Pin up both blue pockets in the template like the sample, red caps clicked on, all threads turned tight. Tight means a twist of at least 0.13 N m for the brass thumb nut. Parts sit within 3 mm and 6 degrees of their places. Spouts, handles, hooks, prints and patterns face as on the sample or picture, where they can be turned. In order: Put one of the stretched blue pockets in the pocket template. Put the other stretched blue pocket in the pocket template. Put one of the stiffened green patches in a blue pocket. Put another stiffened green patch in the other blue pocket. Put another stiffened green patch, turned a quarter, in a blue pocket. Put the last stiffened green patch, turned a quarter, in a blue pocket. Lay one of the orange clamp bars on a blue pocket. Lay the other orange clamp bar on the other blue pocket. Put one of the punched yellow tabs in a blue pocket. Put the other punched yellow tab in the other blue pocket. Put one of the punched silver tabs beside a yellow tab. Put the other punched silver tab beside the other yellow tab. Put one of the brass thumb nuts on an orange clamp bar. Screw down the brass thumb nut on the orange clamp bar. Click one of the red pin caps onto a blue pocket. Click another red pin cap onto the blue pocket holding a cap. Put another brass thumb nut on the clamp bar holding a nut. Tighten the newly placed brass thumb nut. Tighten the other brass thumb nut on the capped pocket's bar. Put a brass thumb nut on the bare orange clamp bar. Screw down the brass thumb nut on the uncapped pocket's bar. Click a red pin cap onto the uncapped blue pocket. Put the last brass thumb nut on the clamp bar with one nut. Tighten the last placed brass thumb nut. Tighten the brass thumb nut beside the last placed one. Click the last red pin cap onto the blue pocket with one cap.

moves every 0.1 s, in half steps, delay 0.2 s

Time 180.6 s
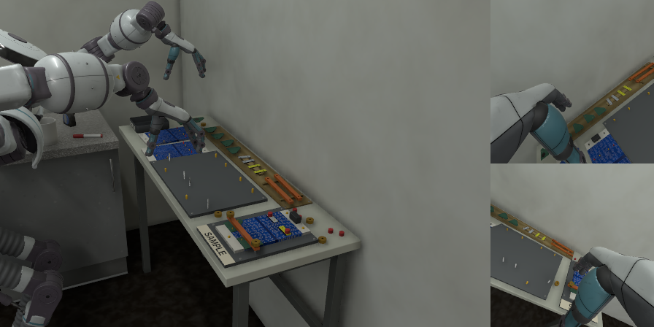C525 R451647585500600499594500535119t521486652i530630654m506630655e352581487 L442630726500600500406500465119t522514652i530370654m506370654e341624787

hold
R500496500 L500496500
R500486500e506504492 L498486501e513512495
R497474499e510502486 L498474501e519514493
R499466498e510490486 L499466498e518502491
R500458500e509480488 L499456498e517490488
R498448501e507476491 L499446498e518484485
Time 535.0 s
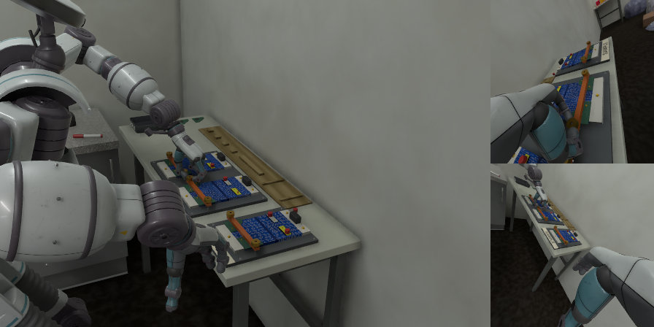C525 R479659447500600500550500587119t521486652i530630654m506630655e371576379 L455703644501600501412501548007t528462633i526424637m509444579e345599710

Lt498493497i502509495
Lt500499500i500501500
Lt500501500i500499500
hold
L496502495499500503500t500501499i500500499
L497502497i500500499
Lt500505501i500497499
Lt498506501i499495498m500501506
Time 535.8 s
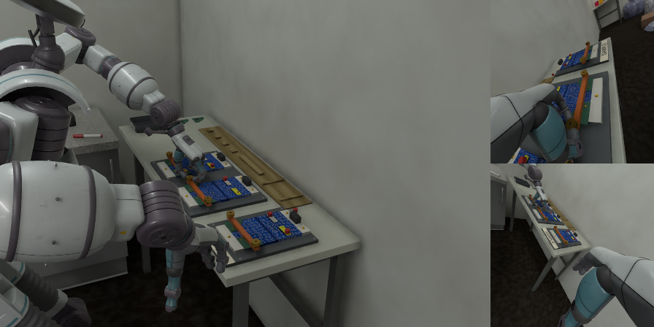C525 R479659447500600500550500587119t521486652i530630654m506630655e371576379 L455703643501600500412500548011t528464633i526421637m509444579e345599710

Lt497503500m500500507
Lt497499500i500498499m500500507
L500502500501490502500t498497500i500501500m500500507
L498502501501468502500m500501506e481528500
L498502501500452500500m500501505
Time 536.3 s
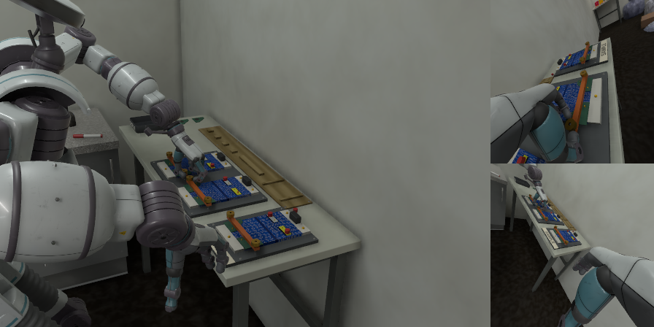C525 R479659447500600500550500587119t521486652i530630654m506630655e371576379 L454703643500600500412500548018t525468633i525416635m509445585e345599710

L496500501499446498500
L498498501501440497500
L500500500502430499500
L502500499502424499500e537532497
L499500498502414499500
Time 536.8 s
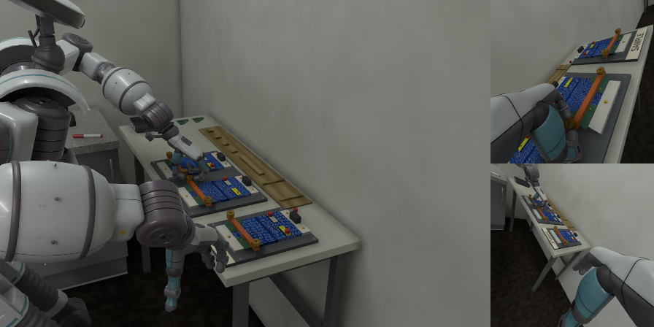C525 R479659447500600500550500587119t521486652i530630654m506630655e370576379 L453703643499600500400499509014t524466634i526417635m509446592e342607709

L497500499502402499500e588538492
L497500497504426499500
L499498498504466499500
hold
L498500501t500501500i500501500
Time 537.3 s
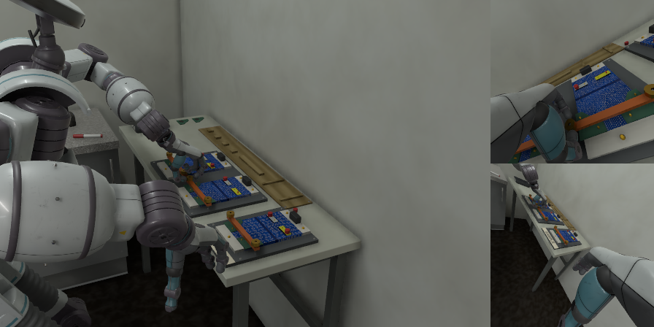C525 R479659447500600500550500587119t521486652i530630654m506630655e370576379 L453703643500600499421500439014t524466634i526417635m509446592e356616708

Lt500497500i501504500
Lt500494500i501505500
Lt500490500i501505500
Lt500502499i500505500
Lt501499498i500504498
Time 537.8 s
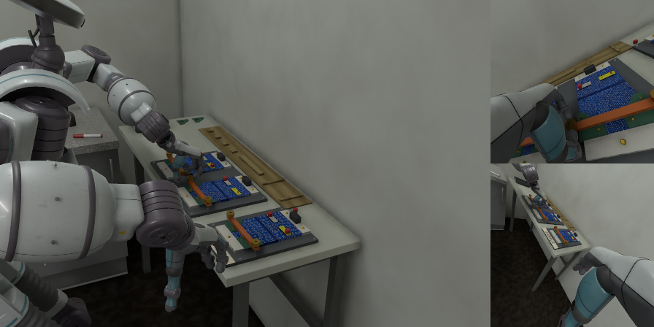C525 R479659447500600500550500587119t521486652i530630654m506630655e370576379 L453703643500600500424500436010t524464634i526421635m509446592e358617708

Lt502491494i502511494m500500497
Lt502484493i503514492m500501496
Lt502489496i502510496m500500496
Lt502489495i502510495m500500496
L500498500500502500500t502487494i502512494m500500496
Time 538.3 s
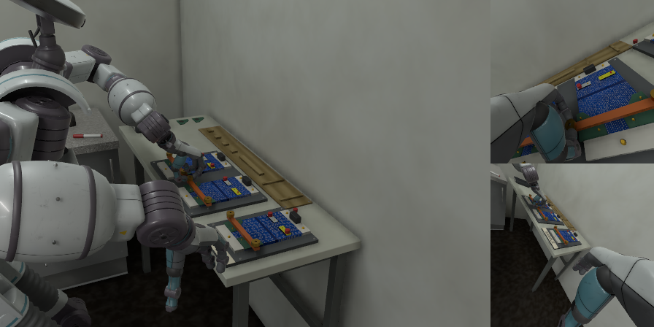C525 R479659447500600500550500587119t521486652i530630654m506630655e371576379 L453703643500600500423500436007t524463632i527424634m509446590e358617708

L502500499500524500500t502485493i502514493m500500496
L503498501500556500500t502484493i502515492m500500496e445472507
L503498501500574500500t502486494i503513493m500500496
L503498501498580501500t501485494i503515493m500500496
L502498499498578501500t499485493m500499497
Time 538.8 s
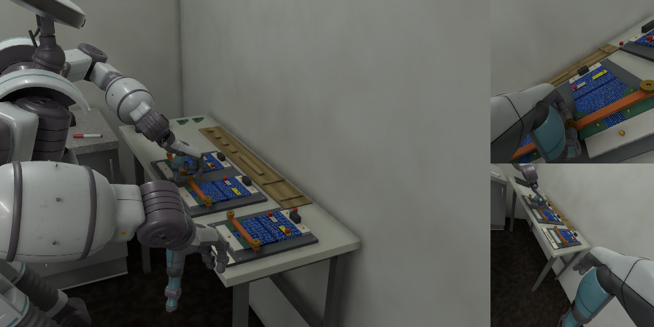C525 R479659447500600500550500587119t521486652i530630654m506630655e371576379 L453703643500600501412500452006t525462632i527424634m509446584e352614709

L502498499498574501500e467464503
L502498499498570501500i503515492m500498499
L501498497496562499500
L501498497496556499500
L500498500498546501500
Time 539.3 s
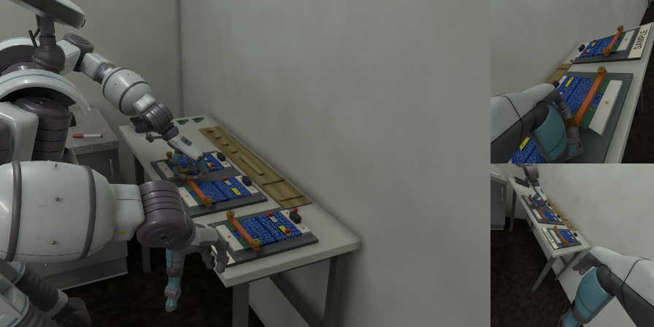C525 R479659447500600500550500587119t521486652i530630654m506630655e370576379 L454703643499600502402499519006t528461632i527424634m509445579e342606710

L500498500498526501500e515476501
hold
hold
Lt497488495i502514493
Lt498495498i501506497
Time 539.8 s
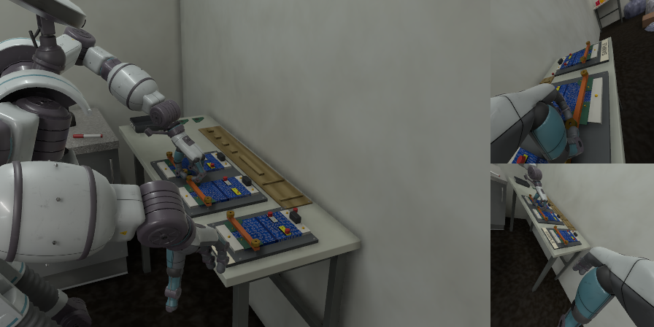C525 R479659447500600500550500587119t521486652i530630654m506630655e370576379 L454703643500600500412500548007t529461632i527423635m509444579e344601710

Lt500501500i501500500
Li501500500
Li500500499
Lt500501499i500500499
Lt500502500i500499500
Lt498507502i499495500m500501503
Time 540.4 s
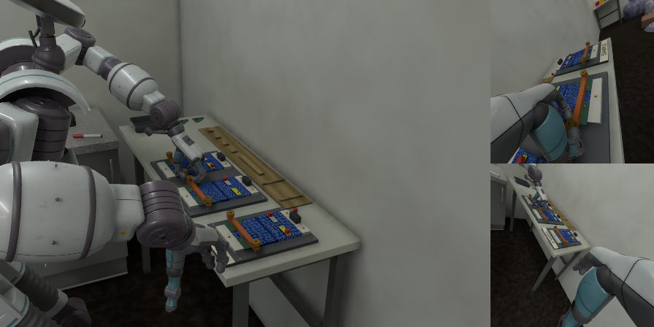C525 R479659447500600500550500587119t521486652i530630654m506630655e370576379 L454703643500600500412500548010t529463632i527420635m509444579e345600710

Lt497506501i499494500m500501507
Lt496503500i498496500m500500507
L500498500i499499500m500500508
L499484498t498499500m499500507
L501464497
L507452485500496500500t499500500m500500503
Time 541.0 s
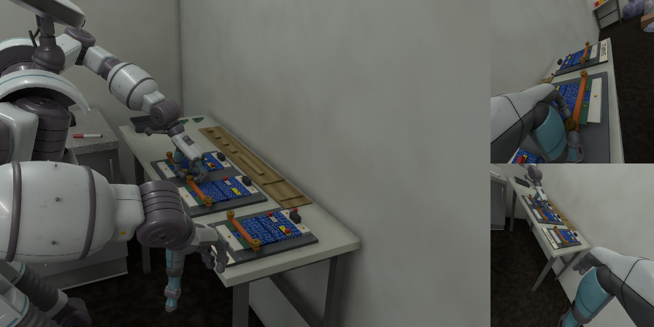C525 R479659447500600500550500587119t521486652i530630654m506630655e370576379 L454703643500600500412500548018t526469633i525415635m509445587e345600710

L514454467500490500500
L515470469502480499500
L510488480502470499500
L507498485500464500500
L507498485500462500500
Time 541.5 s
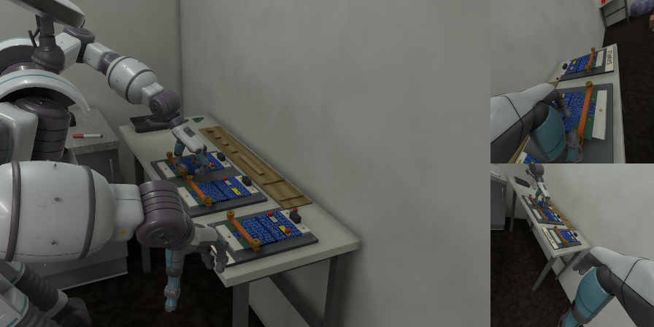C525 R479659447500600500550500587119t521486652i530630654m506630655e370576379 L456693638500600500409500541018t524468633i525415635m509445593e345599710

L510500480500462500500e532514499
L512500473499462498500e542512498
L514500467501462497500e552518497
L514502467502462499500
L514500467500462500500
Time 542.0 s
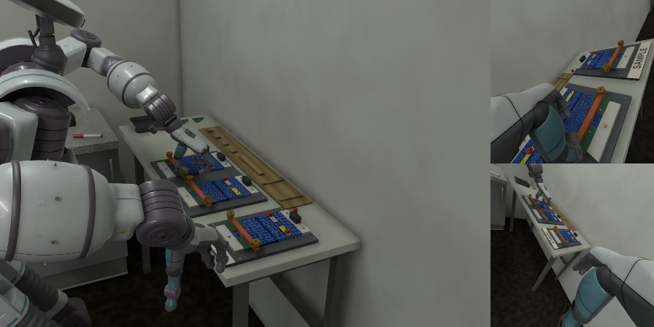C525 R479659447500600500550500587119t521486652i530630654m506630655e370576379 L459692633500600500400500507018t524468633i525415635m509445593e352603710

L515502469500462500500
L515500469502462499500
L514500467502462499500e584518481
L511500466501462502500e588516478
L514500467501464502500e584520474
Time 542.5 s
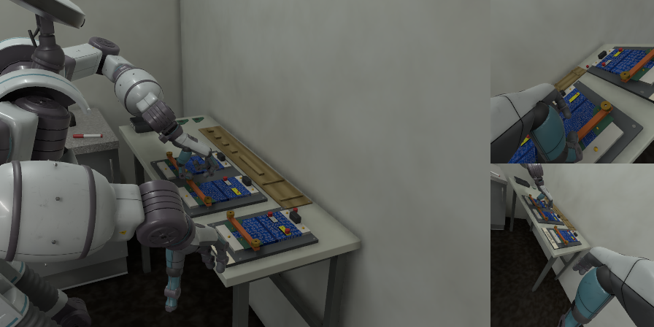C525 R479659447500600500550500587119t521486652i530630654m506630655e371576379 L463692625500600500404500472018t524468633i525415635m509445593e369610707

L514502467503464501500e588526467
L515500469503462501500e589522462
L512502468501462502500e583524460
L514502467501462502500e579526459
L514502467502462499500e576530456
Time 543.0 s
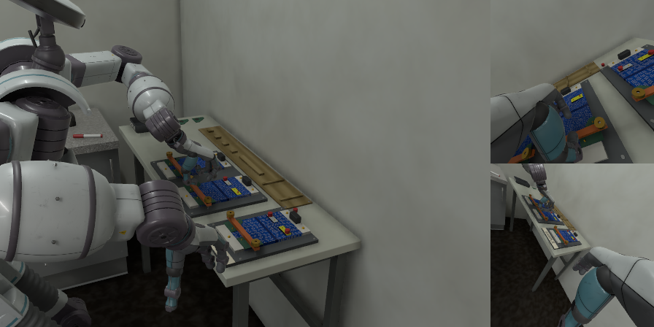C525 R479659447500600500550500587119t521486652i530630654m506630655e371576379 L467692617500600500420500440018t524468633i525415635m509445593e392615700

L512500468502462499500e571528454
L512500473501464502500e567514455
L509502478501466502500e563494461
L508508480501472502500e555490464
L510512480503480501500e545492471
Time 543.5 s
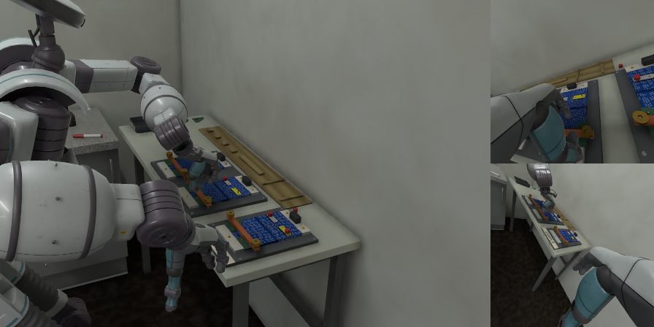C525 R479659447500600500550500587119t521486652i530630654m506630655e371576379 L470692609501600500446500416018t524468633i525415635m509445593e411622689

L507522485501490502500e534488477
L504530494e523478486
L500524500500500500500e513482493
hold
hold
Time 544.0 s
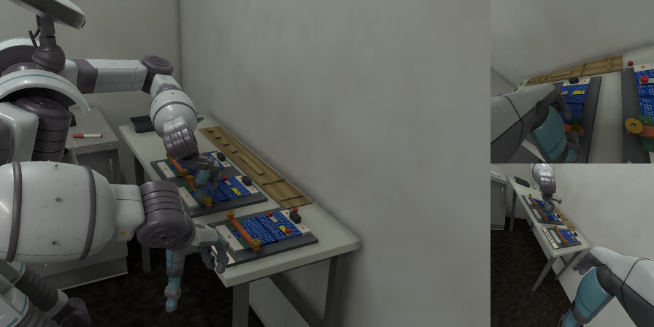C525 R479659447500600500550500587119t521486652i530630654m506630655e371576379 L472697605499600500460500408018t524468633i525415635m509445593e421619682

hold
L502510499
L501520497
L501522497
L502518499
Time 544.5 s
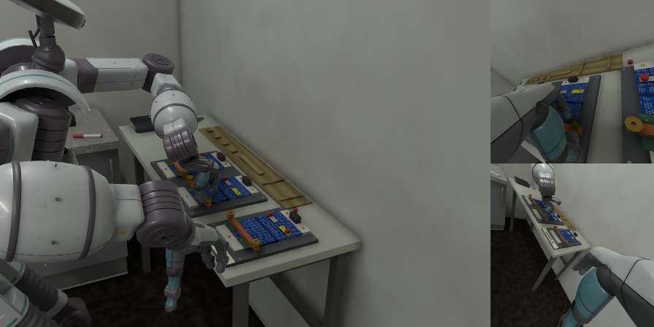C525 R479659447500600500550500587119t521486652i530630654m506630655e370576379 L472699605500600500460500408018t524468633i525415635m509445593e422618682

L500510500
L500504500
hold
Lt500499500i500502500
Lt500495500i501505500
Lt500492500i501508500
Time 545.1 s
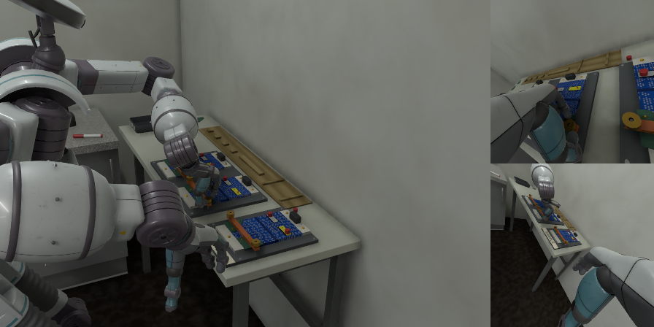C525 R479659447500600500550500587119t521486652i530630654m506630655e370576379 L473703605500600500460500408018t524468633i525415635m509445593e422621681

Lt500489500i501510500
Lt500499499i500503499m500500499
Lt501493496i502507495m500501496
Lt502486492i503514491
Lt502484493i503515492m500500496
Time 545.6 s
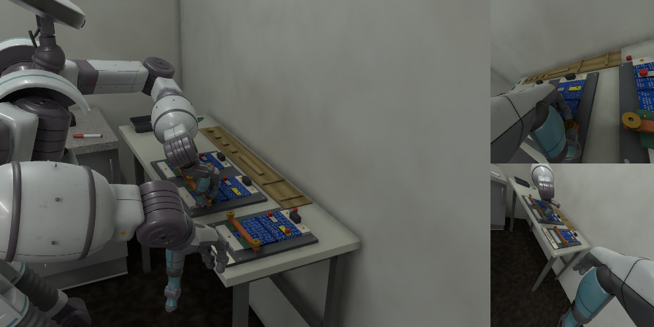C525 R479659447500600500550500587119t521486652i530630654m506630655e370576379 L473703605500600500460500408009t524463634i526422636m509445592e422620681

Lt502483493i503516493m500500496
Lt501483493i503516493m500500496
L500498500500506500500m500500496
L501498502500530500500i502516492m500500496e485472518
L501500502500558500500
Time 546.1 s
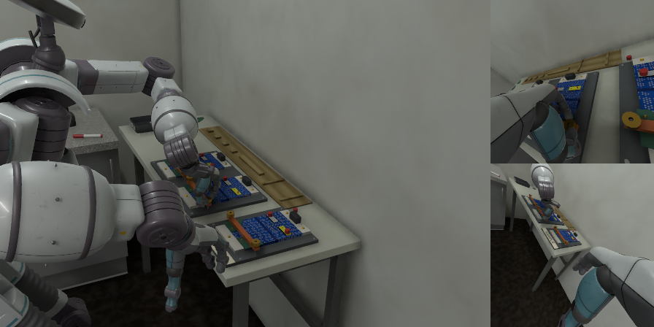C525 R479659447500600500550500587119t521486652i530630654m506630655e370576379 L473703605500600500460500408006t525461632i528423634m509446586e422621681

L501500504498570501500m500500496e454448544
L501498504498574501500
L503498503498574501500e438454547
L503500503497574499500m500498499e435454544
L503500503497574499500
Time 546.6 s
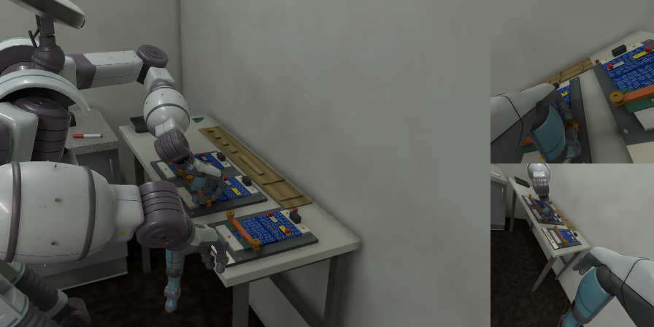C525 R479659447500600500550500587119t521486652i530630654m506630655e370576379 L473703605499600501422500438006t524461633i527423634m509446580e414611689

L504500505498574501500e437456537
L504500505496572501500
L505500502496572501500
L505500502496574501500e464458517
L503500503496574501500e477460508
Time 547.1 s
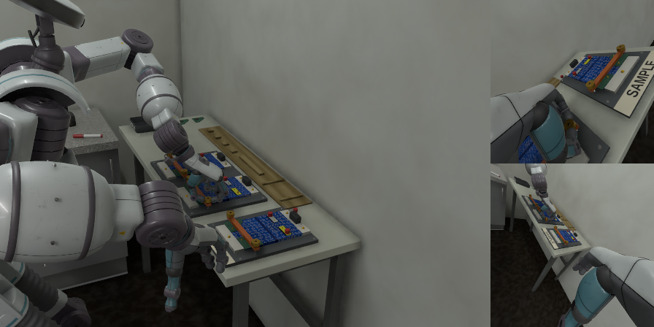C525 R479659447500600500550500587119t521486652i530630654m506630655e370576379 L473703605499600501400499501007t525462633i527424634m509444579e400599698

L504500501498570501500e504442494
L504500501498566501500e534412475
L505500502498550501500
L505500502498530501500t502482492e539434467
L503500503499518503500
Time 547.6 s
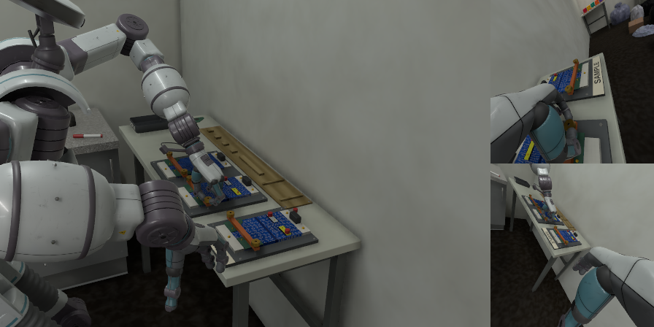C525 R479659447500600500550500587119t521486652i530630654m506630655e370576379 L473703604500600501422499562007t525462633i527424634m509444579e399585697

L503500501499516503500e537448468
L503500503501516502500
L501500502499516503500e532450465
Re499504503 L503500501498516501500e524466472
L504500501500514500500
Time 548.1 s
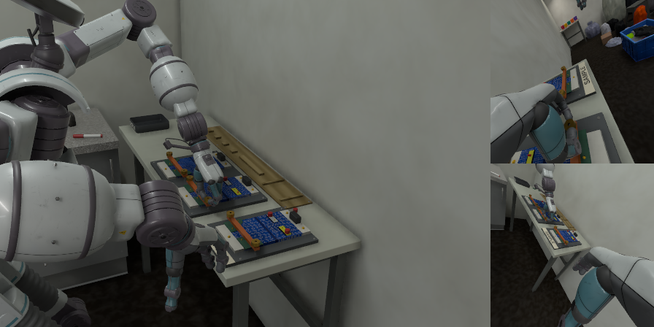C525 R479659447500600500550500587119t521486652i530630654m506630655e371575379 L474703604500600500436500577007t525461633i527423634m509444579e408570689

L507500502502514499500
L502500499500522500500
L504500499498534501500
L504500499499544503500e466602537
L504498499499540503500t500489496i501510496
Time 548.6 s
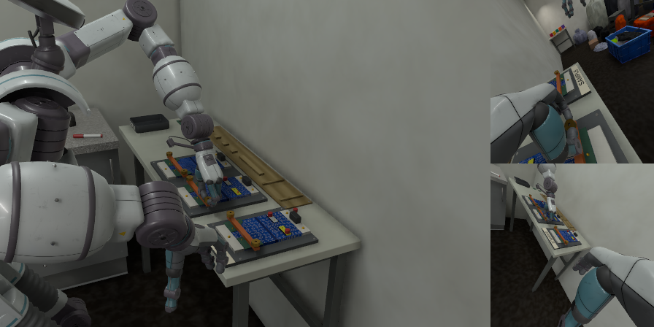C525 R479659447500600500550500587119t521486652i530630654m506630655e370576379 L474703604500600501449500586007t526461633i527424634m509444579e406575692

L504498499498522501500t500498499i500502499
Lt499500500i501500500
Lt499500500i501500500
Lt499500499i500500499
Lt499501499i499499499
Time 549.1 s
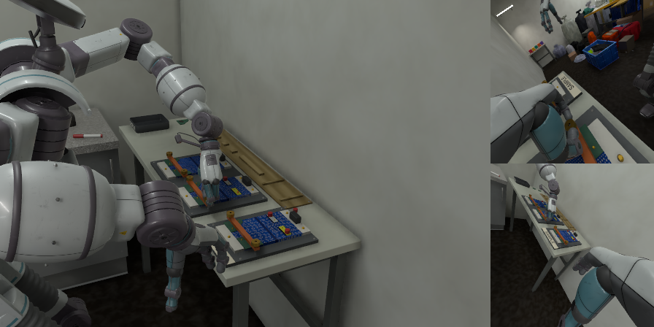C525 R479659447500600500550500587119t521486652i530630654m506630655e371576379 L474703604500600500472500596010t527463633i527422635m509444579e401591697

Lt499503499i499497499
Lt499503500
Lt499503500i500498500
Lt499501500m500501502
L500500500500498500500t499499500m500501507
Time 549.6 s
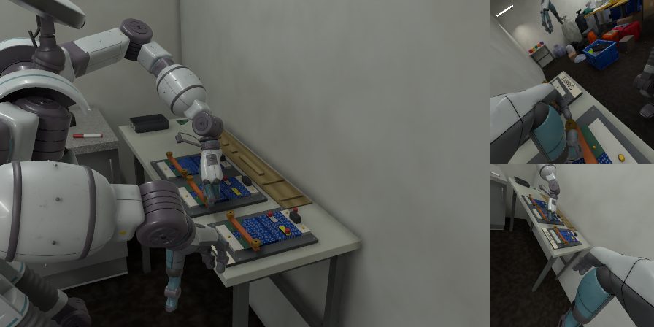C525 R479659447500600500550500587119t521486652i530630654m506630655e370576379 L474703604500600500472500596015t526467633i526419634m509444579e401591697

L500500500500490500500i500499501m500500507
L500500500500484500500m500500507
L501500502500482500500t499500500m500500506
L501500502500482500500i499499500m500501506
L498500501500480500500e512456487
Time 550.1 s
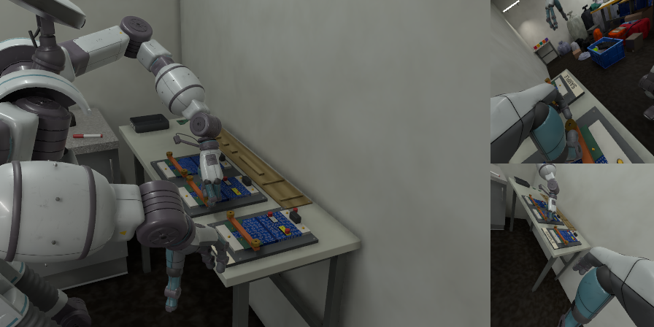C525 R479659447500600500550500587119t521486652i530630654m506630655e370576379 L474703604500600500464500593015t525466633i526418635m509445587e401589697

L500502500502480499500
L501500502502482499500
L501500502500482500500e523446475
L501500502500482500500e527442469
L499500503500482500500m500500501e518464479
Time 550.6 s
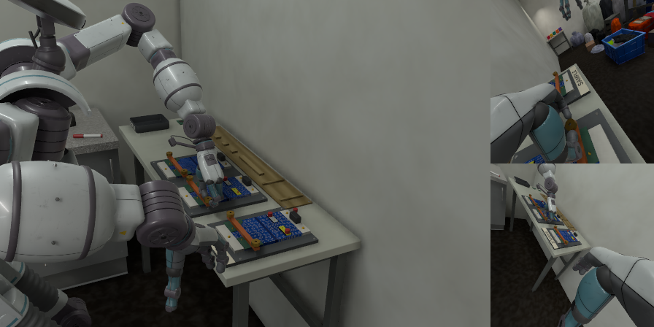C525 R479659447500600500550500587119t521486652i530630654m506630655e370576379 L474703604500600500448500586015t524466633i526417635m509446592e405578693

L497500499500480500500e496494501
Re498502501 L499500496500474500500e458558538
L498502501500466500500e434604559
L501496508501460497500e430600554
L500500506499458498500e445594536
